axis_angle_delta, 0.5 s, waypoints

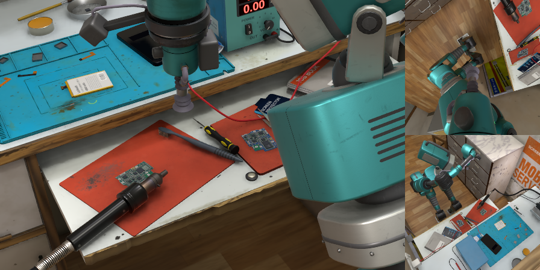R 183 200 319, 3 2 -100, 97 -23 3, 40. Camera -422 440 772, 73 -32 -61, -44 -89 -7

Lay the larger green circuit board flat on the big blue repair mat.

position: 13.7 -3.9 -11.2; rotation: 0.52 -0.63 0.58 19.7
